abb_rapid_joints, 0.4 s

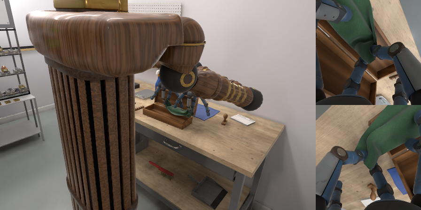R joints 19 68 -85 102 69 -100 64, 599 63 147, 0 -1 -100, 96 29 0, 0, tips 0 -15 177, 116 0 177, 0 4 179, -115 0 177. L joints 61 71 -93 121 72 -97 76, 571 262 148, 0 0 -100, -96 -29 1, 0, tips 0 14 178, 115 0 177, 0 -5 180, -124 0 174. Torso joints 464. Base. Camera -436 -684 724, 64 66 -40, 73 -69 3
T_ROB_R: MoveAbsJ [18.7,68.2,-84.5,102.1,69.3,-99.8,63.7], vmax, fine, tool0;
T_ROB_R: g_MoveTo 0.0;
T_ROB_R: Set_thumb [0.0,-14.9,177.0];
T_ROB_R: Set_index [115.8,0.3,176.8];
T_ROB_R: Set_middle [-0.2,4.5,179.0];
T_ROB_R: Set_ring [-115.3,-0.1,177.0];
T_ROB_L: MoveAbsJ [61.3,71.3,-93.0,120.9,72.4,-96.9,75.6], vmax, fine, tool0;
T_ROB_L: g_MoveTo 0.0;
T_ROB_L: Set_thumb [0.0,14.2,178.0];
T_ROB_L: Set_index [114.8,0.1,176.8];
T_ROB_L: Set_middle [0.4,-4.6,179.9];
T_ROB_L: Set_ring [-123.7,0.0,174.3];
Set_torso [463.8];
Set_base [0.0,0.0,0.0];

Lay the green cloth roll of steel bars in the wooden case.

T_ROB_R: MoveAbsJ [9.8,68.5,-83.2,95.1,68.6,-97.8,64.9], vmax, fine, tool0;
T_ROB_R: Set_thumb [0.0,11.1,158.7];
T_ROB_R: Set_index [115.7,0.3,176.8];
T_ROB_R: Set_middle [-0.1,-36.1,143.5];
T_ROB_R: Set_ring [-115.5,-0.1,177.5];
T_ROB_L: MoveAbsJ [68.9,72.1,-94.0,119.7,72.4,-95.8,67.7], vmax, fine, tool0;
T_ROB_L: Set_thumb [0.0,-13.5,157.9];
T_ROB_L: Set_index [114.9,0.1,176.8];
T_ROB_L: Set_middle [0.4,38.0,142.6];
T_ROB_L: Set_ring [-128.9,0.0,170.4];
Set_torso [464.9];
